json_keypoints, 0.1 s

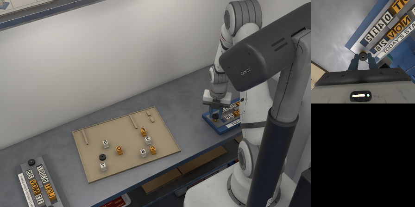R 472 -175 61, 0 -1 -100, -71 -71 0, 27. Base. Camera -361 558 1159, 64 -34 -68, -50 -86 -4
{"arm": {"points": [472.1, -174.6, 180.8, 488.8, -158.7, 60.8, 455.8, -191.8, 60.9]}, "base": [0.0, 0.0, 0.000]}

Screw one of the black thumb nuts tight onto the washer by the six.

{"arm": {"points": [470.6, -175.0, 177.6, 478.5, -168.7, 57.6, 464.4, -182.9, 57.6]}, "base": [-0.1, 0.0, 0.000]}
